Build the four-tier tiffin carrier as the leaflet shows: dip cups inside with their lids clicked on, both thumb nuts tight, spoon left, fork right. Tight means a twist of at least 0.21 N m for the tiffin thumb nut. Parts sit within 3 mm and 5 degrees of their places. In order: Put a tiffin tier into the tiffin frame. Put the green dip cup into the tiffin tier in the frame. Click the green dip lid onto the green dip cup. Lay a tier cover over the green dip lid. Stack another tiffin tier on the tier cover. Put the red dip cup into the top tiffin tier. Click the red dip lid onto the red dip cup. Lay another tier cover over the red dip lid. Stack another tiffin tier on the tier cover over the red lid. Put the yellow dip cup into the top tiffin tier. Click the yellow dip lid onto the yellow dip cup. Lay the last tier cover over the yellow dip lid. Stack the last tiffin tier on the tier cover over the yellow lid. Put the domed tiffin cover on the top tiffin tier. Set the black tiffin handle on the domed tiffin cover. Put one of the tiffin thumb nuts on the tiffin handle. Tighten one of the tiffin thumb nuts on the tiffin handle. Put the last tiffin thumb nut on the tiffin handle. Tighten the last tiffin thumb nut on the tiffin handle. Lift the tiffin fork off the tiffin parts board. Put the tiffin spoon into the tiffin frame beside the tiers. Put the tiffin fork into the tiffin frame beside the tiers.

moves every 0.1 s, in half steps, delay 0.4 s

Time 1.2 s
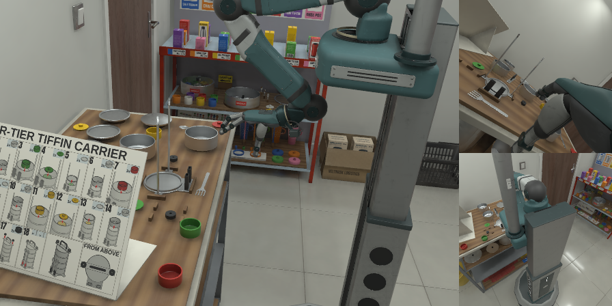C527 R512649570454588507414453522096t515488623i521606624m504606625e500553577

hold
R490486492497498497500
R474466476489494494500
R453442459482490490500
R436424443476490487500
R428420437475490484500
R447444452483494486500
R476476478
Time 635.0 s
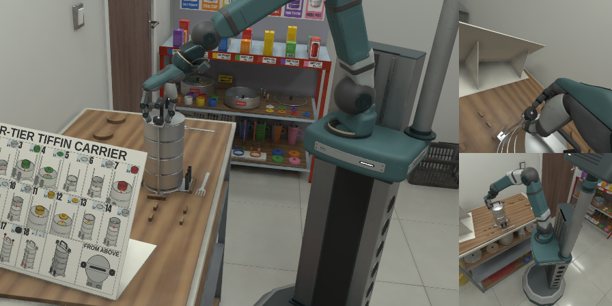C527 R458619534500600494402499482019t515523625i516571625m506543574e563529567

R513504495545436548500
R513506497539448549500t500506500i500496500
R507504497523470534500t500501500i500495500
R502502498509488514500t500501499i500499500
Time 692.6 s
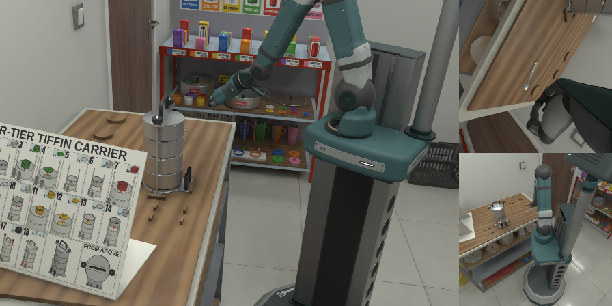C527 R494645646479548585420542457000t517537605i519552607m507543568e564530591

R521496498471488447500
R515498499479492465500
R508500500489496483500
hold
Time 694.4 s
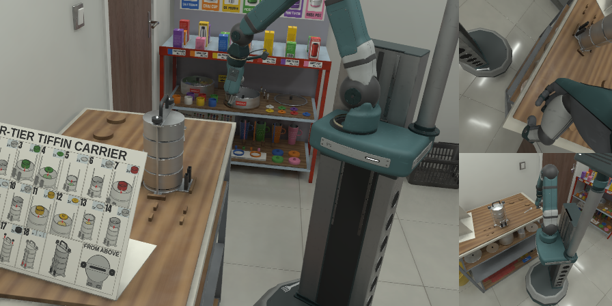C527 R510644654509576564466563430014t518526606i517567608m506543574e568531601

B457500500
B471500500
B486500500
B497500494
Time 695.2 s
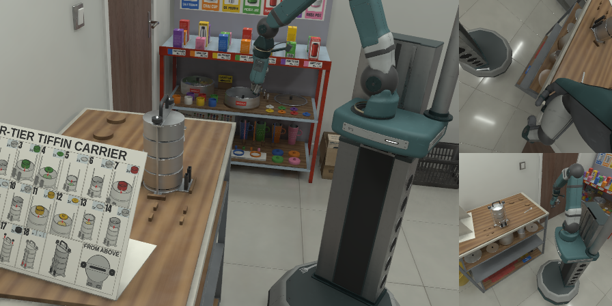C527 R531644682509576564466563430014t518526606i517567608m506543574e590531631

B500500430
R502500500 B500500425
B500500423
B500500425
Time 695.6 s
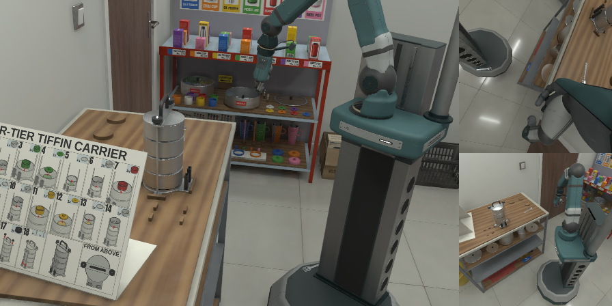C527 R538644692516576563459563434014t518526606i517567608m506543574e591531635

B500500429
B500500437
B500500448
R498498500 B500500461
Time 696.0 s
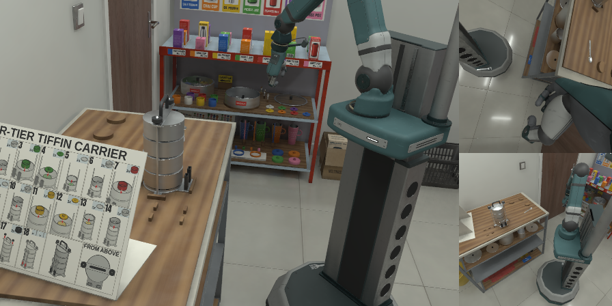C527 R557644712530576557444563446014t518526606i517567608m506543574e595531644

B500500476
R498500498
hold
hold
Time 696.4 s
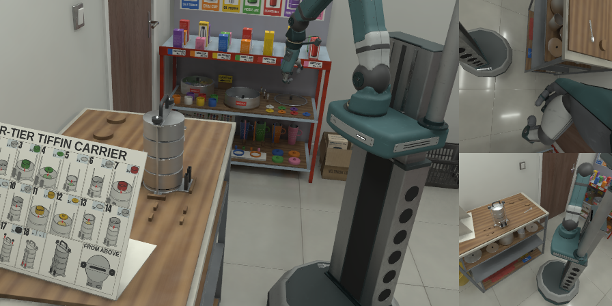C527 R570644721538576552437563454014t518526606i517567608m506543574e597531648

hold
R476504480502504502500 B500500500
R448510458503506507500
R422516436504510509500
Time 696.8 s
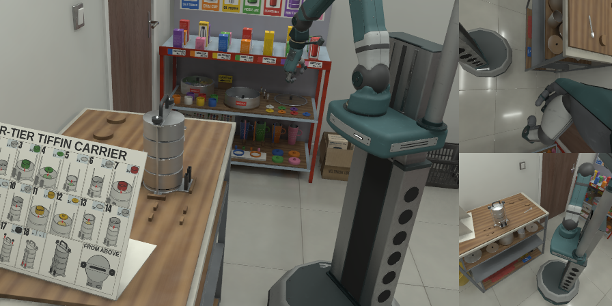C527 R572644722540576551436563456014t518526606i517567608m506543574e598531649

R406518423503512513500
R396520414503512515500
R390520411503514517500
R390520411502514521500
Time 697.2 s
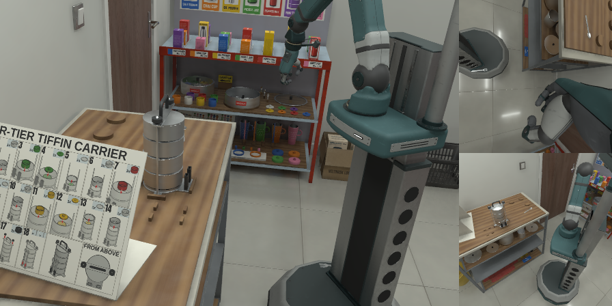C527 R564646715539577551432561460014t518526606i517567608m506543574e596530646

R389520409499514522500
R389522409497516522500
R389522409495518523500
R389520409493518525500
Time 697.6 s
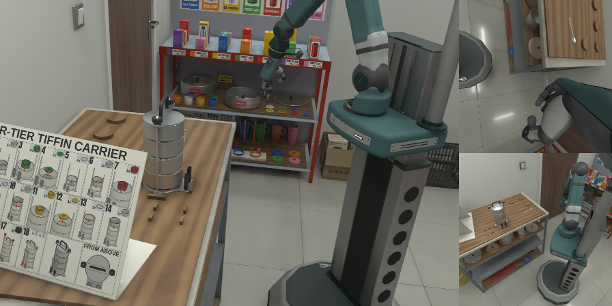C527 R543650698535580548421553468014t518526606i517567608m506543574e590530641

R389520409492518527500
R389520409490520528500
R390520411486522528500
R390520411484522527500
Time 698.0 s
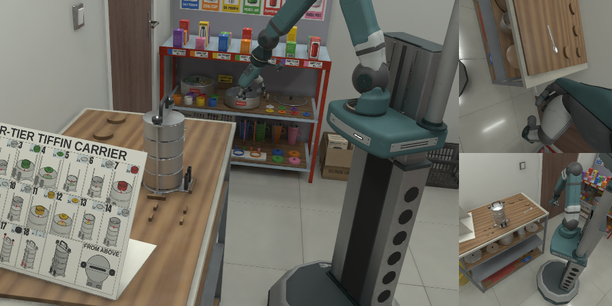C527 R524654683528586543412541476014t518526606i517567608m506543574e584531638

R393522409482522529500
R395524410480524528500
R394524412476524528500
R396524414474524525500
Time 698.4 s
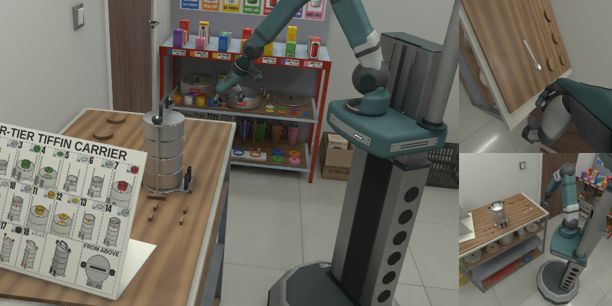C527 R499659664516594531403520488014t518526606i517567608m506543574e572536634

R399524417475522523500
R417520429477516520500
R438516446483512515500
R466508468
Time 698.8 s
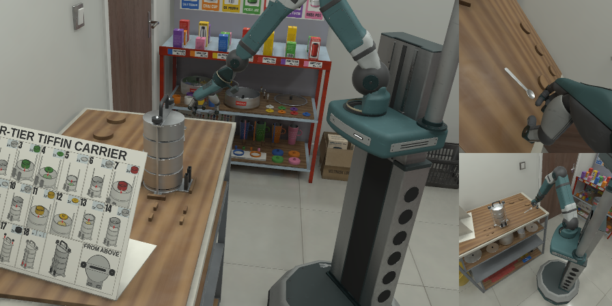C527 R480664648504599516400504501014t518526606i517567608m506543574e563541631

hold
hold
hold
hold
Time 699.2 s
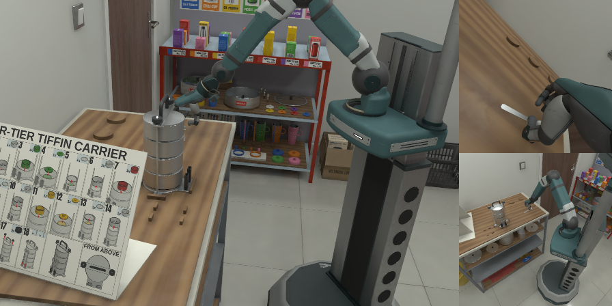C527 R464668635494600501401494513014t518526606i517567608m506543574e553550627

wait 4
R500500502
hold
hold
hold
R503518505500502500500
R504534509498504500500
R504544511
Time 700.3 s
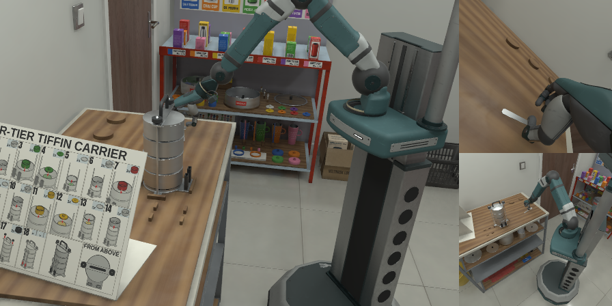C527 R464668634493600501401493513014t518526606i517567608m506543574e553550627

R501542506
R502534502
R500522502500500502500
hold
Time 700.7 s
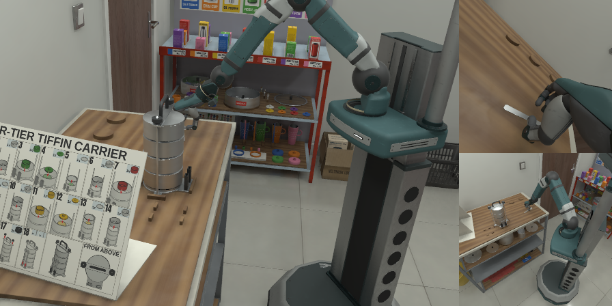C527 R464672636493600501401493514014t518526606i517567608m506543574e551552627

R502504500
R500504500500500500500t500504501i501495500
hold
Ri500495500
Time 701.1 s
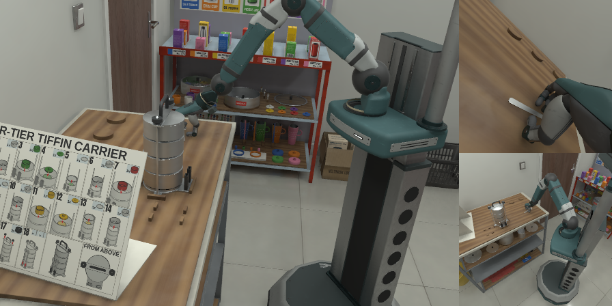C527 R464678636493600501401493515014t518526606i517567608m506543574e547556628

Rt500503501i500495500
Ri500495500
Rt500502501i501495500
Rt500503500i501495500
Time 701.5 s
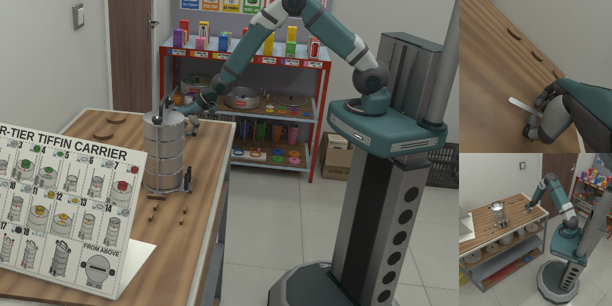C527 R465678636493600501401493515009t518529606i518563608m506543574e547556628

Rt500504500i501495500
Ri500495500
Ri500497500
Rt500501500i500498499m500500499
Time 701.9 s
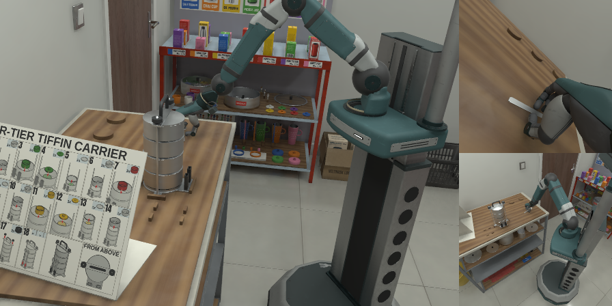C527 R464678636493600501401493515004t518532606i519558608m506543574e547556628

Rt501502499i501497498m500500497
hold
Rm500500497
Rm500500497
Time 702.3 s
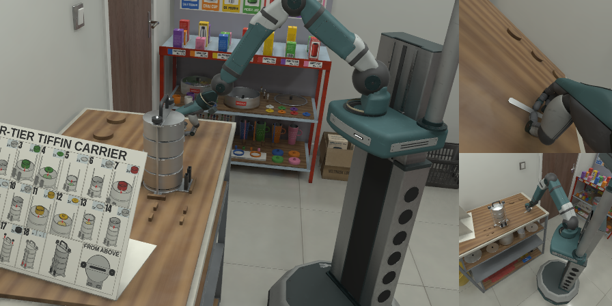C527 R464678636493600501401493515000t517534606i519555608m506543574e547556628

hold
Ri500497498m500500497
hold
R501500506500502500500m500500497
R503498517
R503498535500506500500
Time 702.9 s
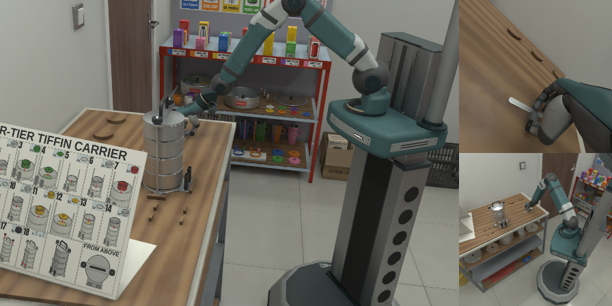C527 R464678636493600501401493515000t518534606i519555608m506543569e547556628

R504498550500510500500t500501499m500501498
R506500557500510500500t500503499i501496499
R506500557500510500500
R506500559500510500500
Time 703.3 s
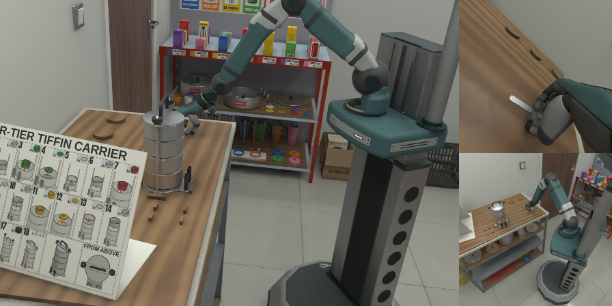C527 R465678640493600501402493517000t518535606i519555608m506544566e548556630

R506500559500512500500t499503498
R508500559500510500500
R508502559500510500500
R505502552500508500500
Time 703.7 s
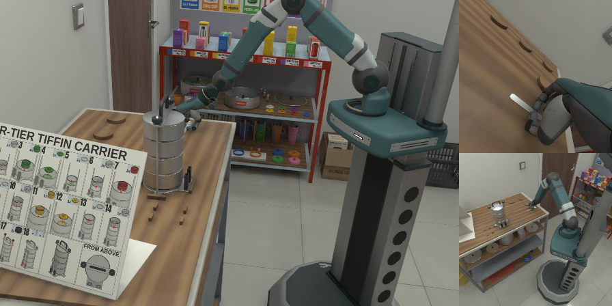C527 R466678651493600501403493524000t518534606i519554608m506545564e549556635

R505502542500508500500t500502499
R503502525t500501500i500499500
Rt500499500i500501500
Rt500496500i500503500
